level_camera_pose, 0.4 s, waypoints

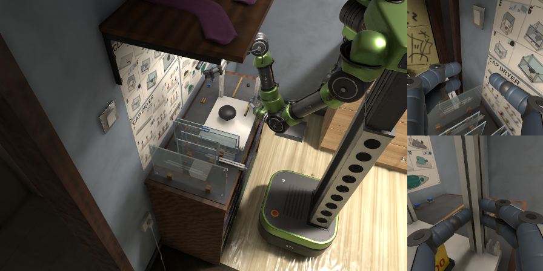R 296 1205 1303, -14 -1 99, 99 0 14, 10, tips 0 -13 144, 12 14 146, -12 14 145. L -4 741 958, -77 28 -57, -59 3 81, 36, tips 0 27 145, 12 -26 146, -12 -26 146. Base. Camera 2105, 0 76 65, 100 0 0
R574801576486499599599500514010t500500500i500500500m500500500 L499685490423528443441503581036t500500500i500500500m500500500 B500500500

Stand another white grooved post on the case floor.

R574802576486499599599500514000t500515493i500489496m500489496
